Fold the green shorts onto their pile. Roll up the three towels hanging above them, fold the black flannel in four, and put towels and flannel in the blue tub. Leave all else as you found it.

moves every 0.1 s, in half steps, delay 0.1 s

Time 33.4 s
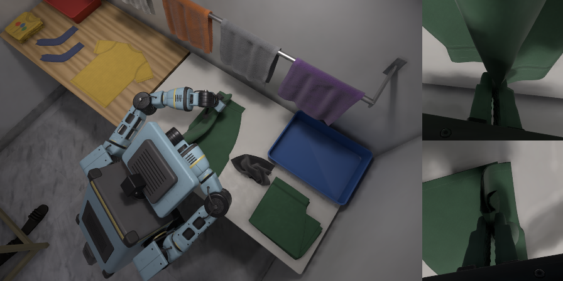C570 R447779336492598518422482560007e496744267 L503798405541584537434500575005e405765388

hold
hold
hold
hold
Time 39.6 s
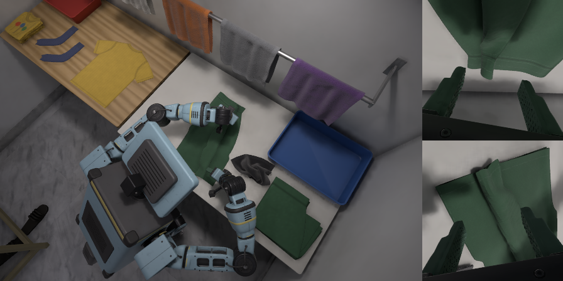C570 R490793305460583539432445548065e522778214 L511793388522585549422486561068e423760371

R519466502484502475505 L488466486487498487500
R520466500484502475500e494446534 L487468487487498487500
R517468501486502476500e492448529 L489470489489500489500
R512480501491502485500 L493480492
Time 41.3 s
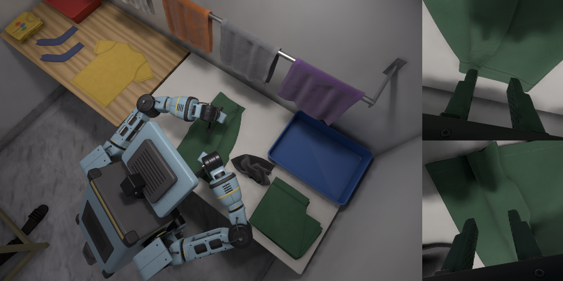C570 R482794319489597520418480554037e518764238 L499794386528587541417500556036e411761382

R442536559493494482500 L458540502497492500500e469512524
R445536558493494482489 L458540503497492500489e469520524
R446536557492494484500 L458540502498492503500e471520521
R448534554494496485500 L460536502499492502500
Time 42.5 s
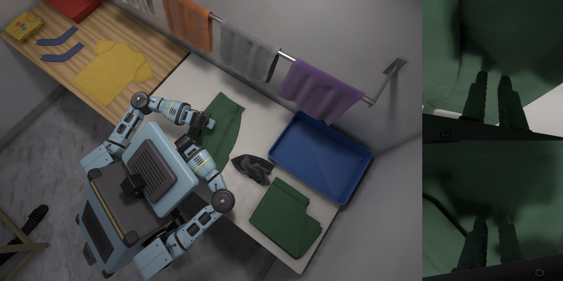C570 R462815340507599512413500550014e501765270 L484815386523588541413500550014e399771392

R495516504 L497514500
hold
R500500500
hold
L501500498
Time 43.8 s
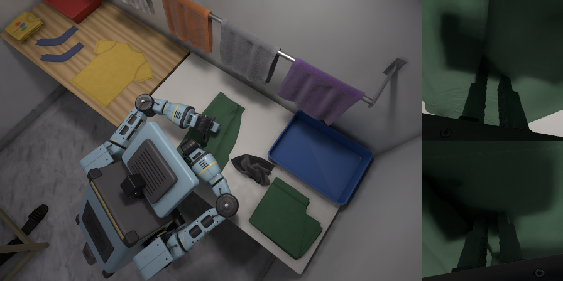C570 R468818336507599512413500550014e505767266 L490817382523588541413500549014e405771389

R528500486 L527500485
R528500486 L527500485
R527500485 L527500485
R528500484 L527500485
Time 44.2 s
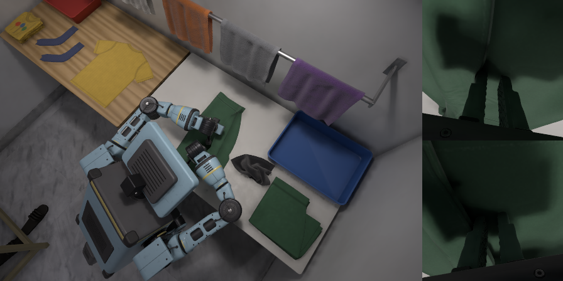C570 R475818333507599512413500550014e509768261 L496817379523588541413500549014e410772385

R528500484 L527500485
R529500485 L527500485
R528500486 L527500485
R527500485 L527500485
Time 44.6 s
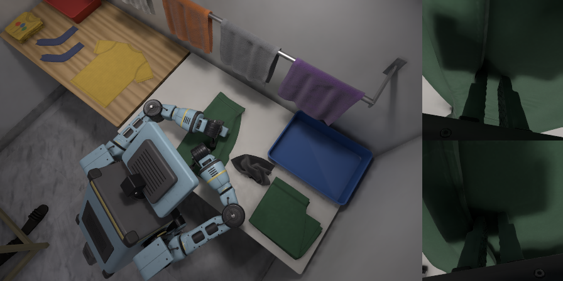C570 R481818329507599512413500550014e512768256 L501817376523588541413500549014e416772381

R527500485 L527500485
R527500485 L527500485
R529500485 L527500485e523494477
R528500486 L527500485
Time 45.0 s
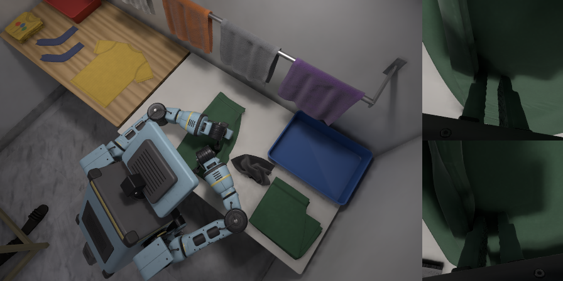C570 R486818326507599512413500550014e514769251 L507817373523588541413500549014e421772376

R528500486e510494475 L525498484
R527500485 L525500484
R528500484 L525500487
R527502485 L525502487
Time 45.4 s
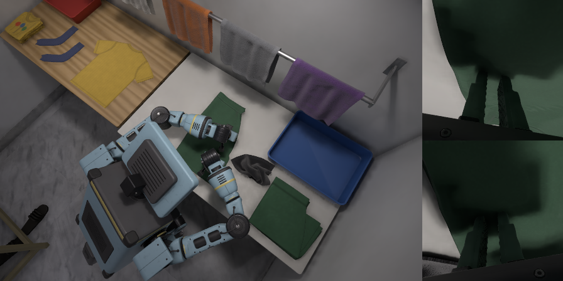C570 R492817323507599512413500550014e516768246 L513817369523588541413500549014e426771371

R517500491 L515500491
L505500496
hold
hold
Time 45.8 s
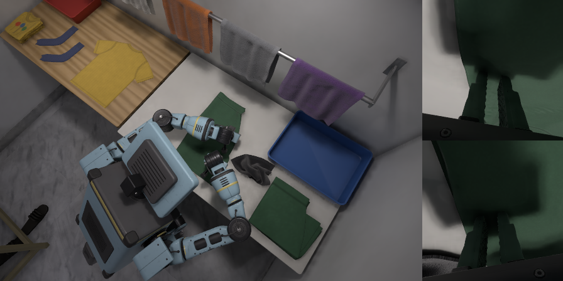C570 R495818321507599512413500550014e517769243 L515817368523588541413500549014e429772367

R500482500500500500508 L496480502500500500508
R500462500500500500516 L492460507500500500516
R499452502 L489452507
R502456501500502500506 L489456507499502502505
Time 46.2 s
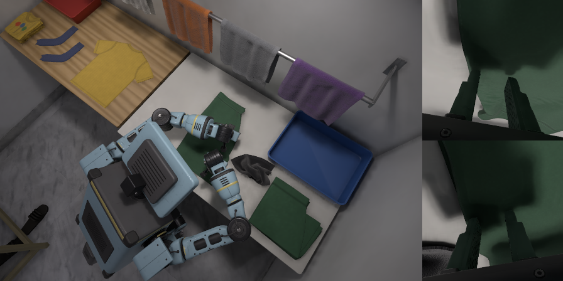C570 R495812321507599512413500550030e517767243 L514811369523588541413500549030e428770368

R509468502499516502500 L488470506499516504500
R514482501499530502505 L485482503500530510505
R517490501500536503500 L483488502499536512500e477488523
R517490501500536503505 L483488499499536512505e480484520
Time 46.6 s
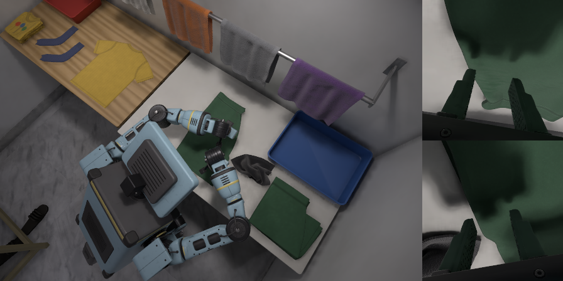C570 R497806321507599511421499562040e516763243 L511805369525589537422496562040e425767371

R519488502500538503500 L482490501499536512500
R517488501499538502505 L482490501500536510505
R517490501498538503500 L482492501499536512500
R517488501499536504505e497486500 L483490499499536512505
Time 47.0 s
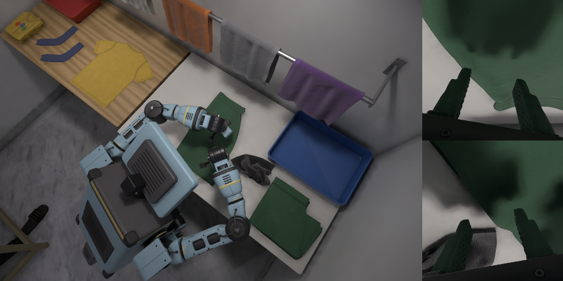C570 R501804322508599508445498583050e515762244 L507803370527592529445490583050e419764376

R519488502500536503500 L482488501499536512500
R518488499500538503505 L482488501499536512505
R517490501500538503500 L482490501499536512500
R519490502500536503505 L482492501499536512505
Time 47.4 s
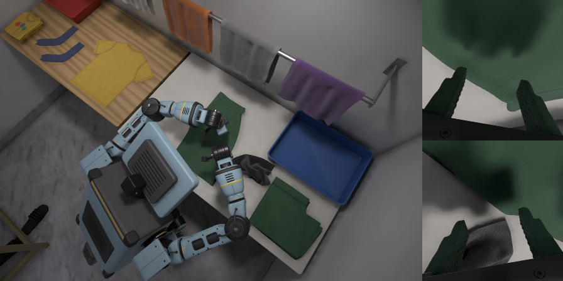C570 R505801321507600506467496594060e515760244 L504801370526594522467488593060e417764379

R517490501500536503500 L480490502500536510500
R517488501499538504505 L480490502498536509505
R517488501498538503500 L480490500499536512500e484490508
R517488501499536502505 L480490500499538512505
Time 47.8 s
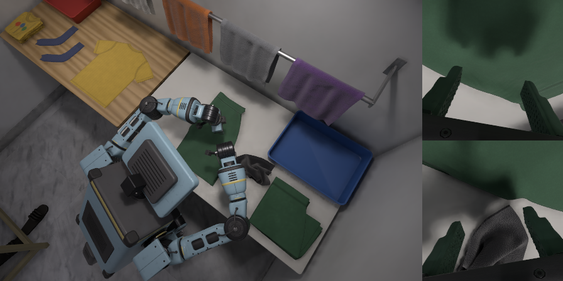C570 R509799322506600504495496600070e514758245 L499799370524596514494487599070e414764381

R517490501500536503500 L480488502499536512500
R516490502500536503505 L479490501499536512505
R516490502500538503500 L480490500499536512500
R517488501500538503505 L480488502499536512505
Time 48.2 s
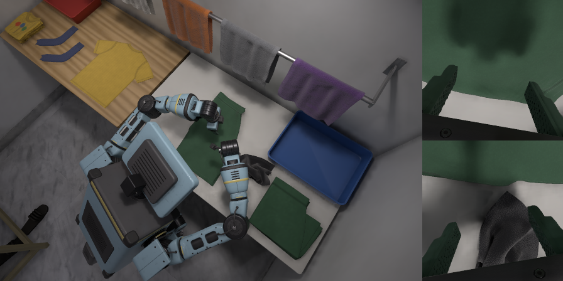C570 R512796322505600502522496597080e514757246 L495796370518598508523488597080e412762382

R517488501500536503500 L480488502500536510500
R517488501499536502505 L479488501500536510505
R517490501498538503500 L479490501499536512500
R517488501499538504505 L480488502499536512505
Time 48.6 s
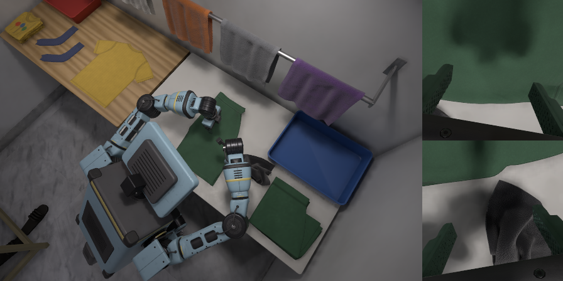C570 R516794322504600501549498587090e513756247 L490794371512599503549492587090e411762383

R516490502500536503500 L480490502500536510500
R516488502500536503505e495488504 L479490501500536510505e499488502
R516490502500538503500e495490504 L478490503499536512500e497482498
R517490501500534503500e495492504 L479488504499534512500e497474498
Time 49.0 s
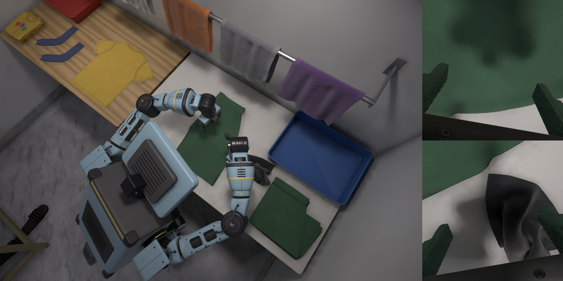C570 R519791322501600500571499570100e512754248 L486791371504600500571497570100e411760383

R510494500499520502500 L488492503499522507500e501482496
Le500488497
hold
hold
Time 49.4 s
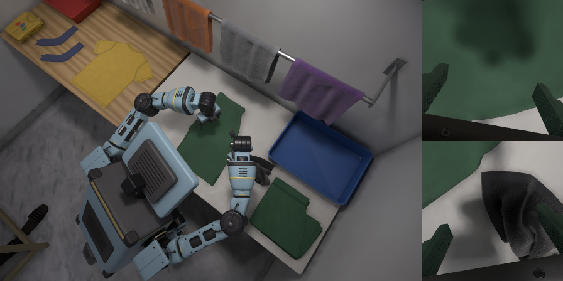C570 R521790322500600500580500561100e511753249 L484790372500600500580500560100e410757382

B500500501
B500496510
B501489527
B502482545
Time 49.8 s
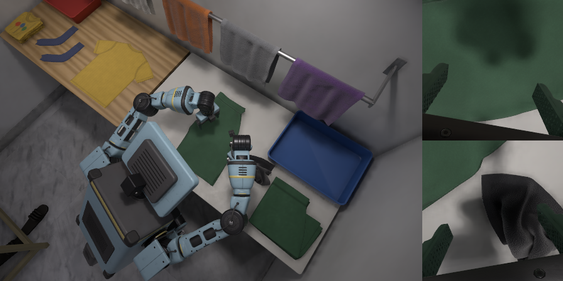C570 R520790326500600500577500564100e512753252 L481790374500600500578500563100e407757381

B503478557
B504477561
B503478557
B502482545
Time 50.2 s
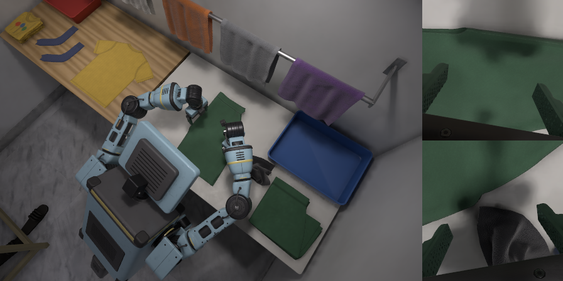C570 R513790340500600500566500575100e517753264 L467790382500600500567500574100e395757379

B501489529
hold
hold
hold
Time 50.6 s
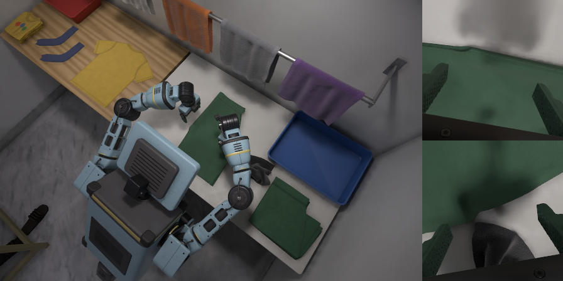C570 R509790347500600500561500579100e519753273 L460790385500600500561500579100e387757376

hold
hold
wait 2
E492489
E476468
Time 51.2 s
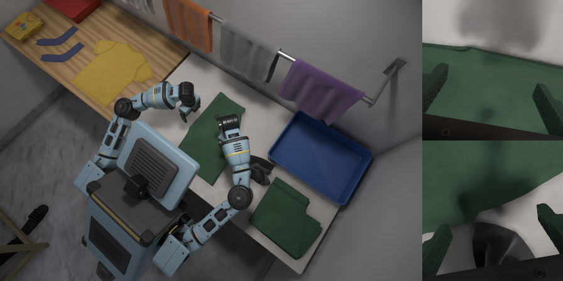C570 R509790347500600500561500579100e518753273 L460790385500600500562500579100e387757376

E462450
E460447
E472464
hold
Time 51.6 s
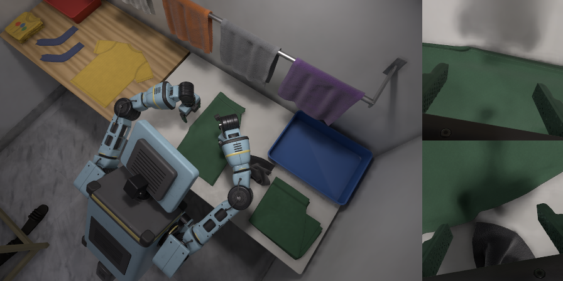C570 R509790347500600500561500579100e518753273 L460790385500600500562500579100e387757376

hold
hold
hold
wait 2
R500524503 L506524497
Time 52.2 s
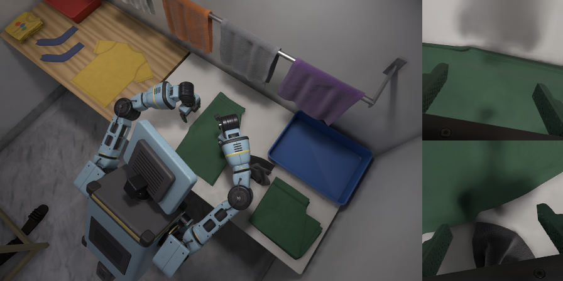C570 R509790347500600500561500579100e518753273 L460790385500600500562500579100e387757376

R497548506 L511548494
R499560507 L514562494
R499556507 L513558495
R497556506 L514556494500498500500
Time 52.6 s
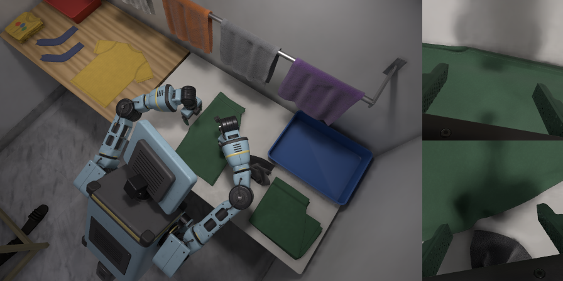C570 R509799348500600500561500579100e520757273 L462798384500600500562500579100e387761377

R497558506 L514556494
R499558507 L514558494e504522501
R499554507 L511556494
R496536504 L507538495
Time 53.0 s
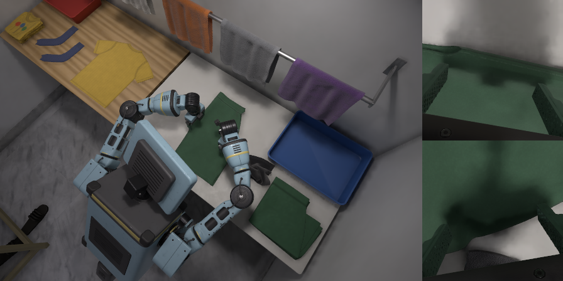C570 R509811349500600500561500579100e521763274 L465811383500600500561500579100e389767377

R499520501 L503522497
R500512500 L500510500
R501512499 L500510500
R500510500 L500512500
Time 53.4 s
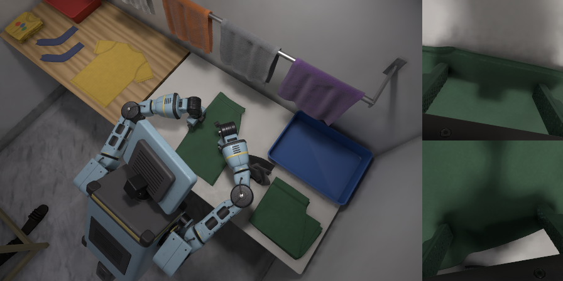C570 R508817350500600500561500579100e521766275 L466817382500600500561500579100e389770377

R500510500 L500512500
hold
hold
hold
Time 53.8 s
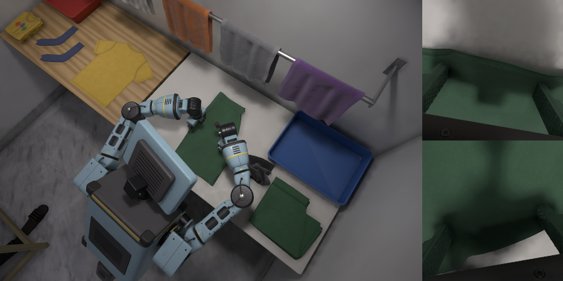C570 R508818350500600500561500579100e521767275 L466818382500600500561500579100e389771378

R500506500500498500490 L500504500500500500490
R500506500500498500490 L500504500500500500490
hold
hold
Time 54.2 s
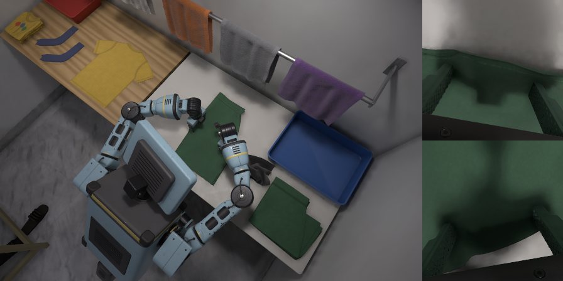C570 R508818350500600500560500580090e521767275 L466818382500600500561500579090e389771378

R500504500500500500490 L499502501500500500490
R500504500500500500490 L499502501500500500490
R503506500500500500495 L501502501500500500503
R503506500500500500503
